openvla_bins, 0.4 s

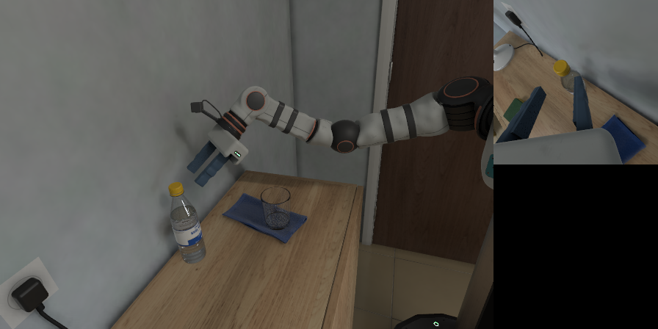R -124 8 699, -67 74 4, -40 -40 82, 59. Camera 556, -12 -87 -48

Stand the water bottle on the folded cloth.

108 125 115 122 132 145 155
